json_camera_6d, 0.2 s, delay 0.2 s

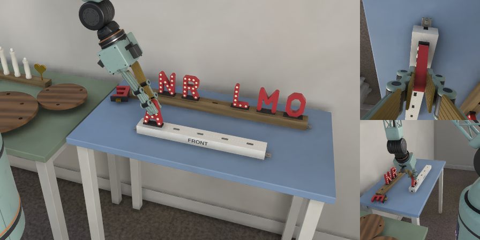R -92 -47 1231, 47 81 35, 30 -52 80, 18. Camera 1495, 3 -84 -54
{"arm": {"position": [-0.092, -0.047, 1.231], "rotation": [-0.831, 0.270, 0.487, 0.301, -0.517, 0.801], "gripper": 0.018}}

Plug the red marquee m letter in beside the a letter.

{"arm": {"position": [-0.093, -0.049, 1.230], "rotation": [-0.831, 0.270, 0.487, 0.301, -0.517, 0.801], "gripper": 0.034}}
